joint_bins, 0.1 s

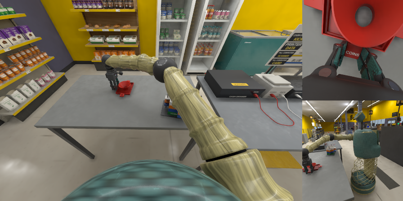R joints 100 -13 67 48 115 78 -28, 854 306 23, 0 1 -100, -100 10 0, 39. Torso joints 516. Base. Head -1 45. Camera 132 -1 567, 71 -1 -71, -1 -100 0

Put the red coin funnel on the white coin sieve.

129 128 128 128 128 129 128 67 128 128 128 128 128 128
